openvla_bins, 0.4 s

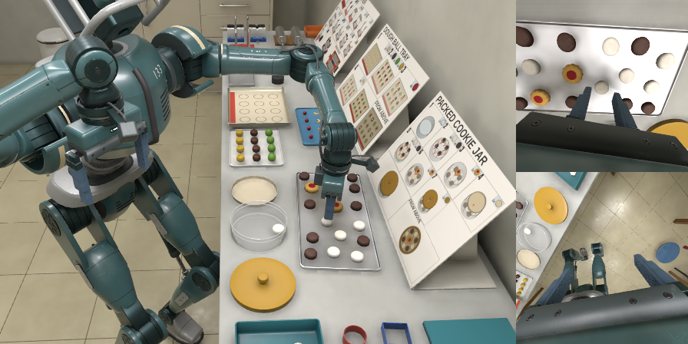R -239 10 796, -1 80 60, -60 48 -64, 110. L 176 89 1159, -1 80 60, -21 59 -78, 38. Base. Camera 821, 1 -80 -60

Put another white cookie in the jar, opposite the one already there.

128 128 128 128 128 128 255 127 129 128 128 128 128 88 128 128 128
